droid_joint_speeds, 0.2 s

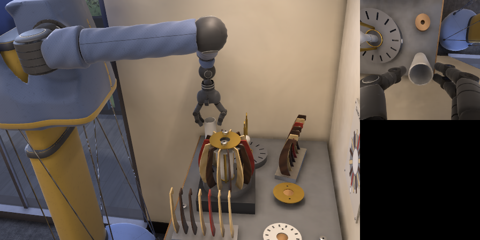R joints 93 -4 -117 100 -63 -2 18, 575 218 147, -1 0 -100, -100 9 1, 66, tips 0 -45 177, 15 44 178, -15 43 178. Torso joints 888. Base. Camera 760 -1311 1071, -18 84 -51, 98 16 -10

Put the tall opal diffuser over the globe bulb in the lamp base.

[-0.08, -0.02, -0.05, -0.07, 0.04, -0.06, -0.04, 0.57, 0.000, 0.000, 0.000, 0.000, 0.000, 0.000, 0.000, 0.000, 0.000, 0.001, 0.000, 0.000, 0.00]
